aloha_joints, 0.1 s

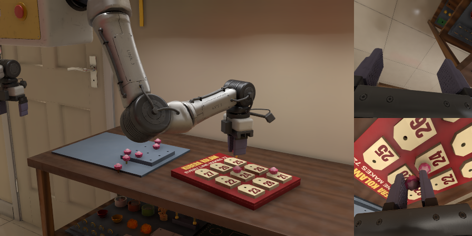R joints -18 26 28 105 32 -98 21, 273 -527 96, 0 0 -100, -62 -79 -1, 23. L joints -37 19 22 131 28 -98 10, 180 400 118, 0 0 -100, 22 -98 0, 94. Torso joints 491. Camera -797 -981 499, 82 51 -26, 53 -85 -1
[-0.640, 0.337, 0.379, 2.280, 0.495, -1.715, 0.167, 1.00, -0.308, 0.461, 0.490, 1.824, 0.554, -1.716, 0.361, 0.25, 0.491]

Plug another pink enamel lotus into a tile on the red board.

[-0.641, 0.337, 0.379, 2.280, 0.495, -1.715, 0.167, 1.00, -0.348, 0.507, 0.564, 1.734, 0.609, -1.658, 0.267, 0.14, 0.491]
